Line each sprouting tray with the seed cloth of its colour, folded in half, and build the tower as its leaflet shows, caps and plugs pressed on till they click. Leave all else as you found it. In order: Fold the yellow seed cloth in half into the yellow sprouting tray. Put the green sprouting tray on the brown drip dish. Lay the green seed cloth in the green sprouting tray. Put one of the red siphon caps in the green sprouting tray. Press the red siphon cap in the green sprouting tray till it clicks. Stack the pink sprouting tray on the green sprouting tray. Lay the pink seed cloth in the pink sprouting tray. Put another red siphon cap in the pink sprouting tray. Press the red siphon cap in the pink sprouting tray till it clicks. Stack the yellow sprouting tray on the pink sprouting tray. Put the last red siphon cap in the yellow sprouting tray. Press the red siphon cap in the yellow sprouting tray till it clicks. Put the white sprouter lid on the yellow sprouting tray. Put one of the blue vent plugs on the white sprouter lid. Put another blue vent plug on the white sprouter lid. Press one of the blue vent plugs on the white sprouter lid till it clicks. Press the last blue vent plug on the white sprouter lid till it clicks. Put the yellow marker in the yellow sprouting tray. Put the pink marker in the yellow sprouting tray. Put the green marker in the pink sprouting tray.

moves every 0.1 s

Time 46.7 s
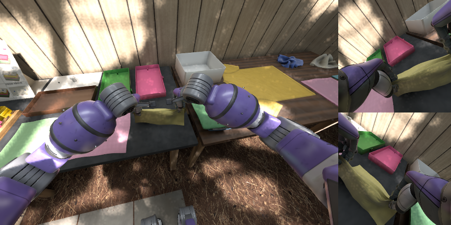C551 R510597341499600502479498598002t515530624i521545624m505548625r488547622e583573290 L466598332500600502521502402002t515457621i521442624m504439624r487442622e413575264

R500484501 L500484499e499491508
R500483500 L500483500
R500483500 L500482500
R500483500 L500483500
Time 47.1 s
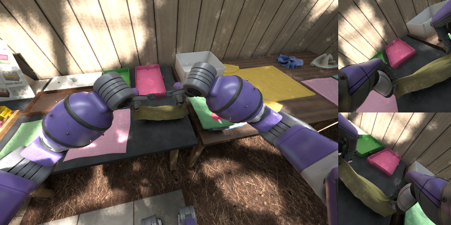C551 R510590341499600502479498598002t515530624i521545624m505548625r488547622e582571293 L466590332500600502521502402002t515457621i521442624m504439624r487442622e413572267

R500483500e499491508 L500483500
R500484500 L500483500
R501484500 L500483500
R500483500 L500483500
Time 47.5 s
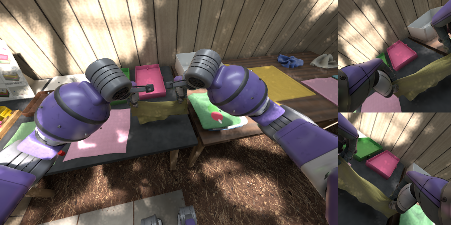C551 R510583341500600502479498598002t515530624i521545624m505548625r488547622e582567296 L466583332500600502520502402002t515457621i521442624m504439624r487442622e414569270

R500483500 L500483500
R500484500 L500484500499500500500
R500484500 L500483500
R500483500 L500483500e496484508
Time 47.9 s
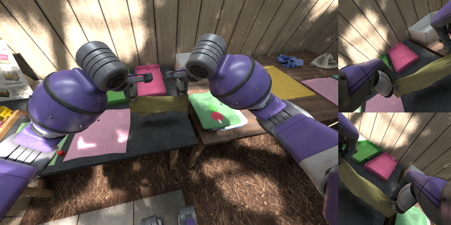C551 R510576341500600502479498598002t515530624i521545624m505548625r488547622e580564299 L466576332500600501520501402002t515457621i521442624m504439624r487442622e415566273

R500484500 L500484500e492480507
R500490500 L499490500e494487504
hold
hold
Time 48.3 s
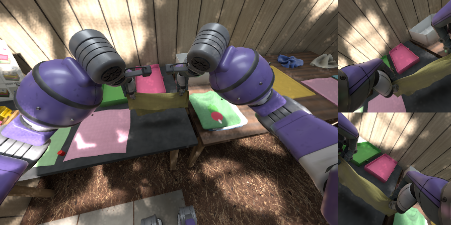C551 R510572341500600502479498598002t515530624i521545624m505548625r488547622e579563300 L466572332500600501521501402002t515457621i521442624m504439624r487442622e413561275

hold
hold
hold
hold
